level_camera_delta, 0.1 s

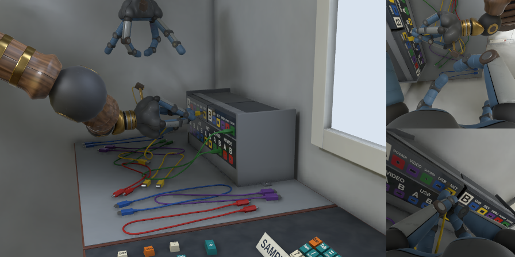R -16 250 1264, 94 -2 35, 34 21 -92, 0, tips 0 8 175, -9 20 173, -19 -5 170, 1 -16 172. L -157 70 1272, 0 100 0, -54 0 -84, 23, tips 0 21 163, 146 0 157, 0 -21 162, -146 0 158. Base. Camera 1209, -1 23 97, 100 3 0

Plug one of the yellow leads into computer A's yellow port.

R514499500500502499500t500511492i480481487m518484489r518516487 L501500500500500500500t500500500i500500500m500500500r500500500 B500500500
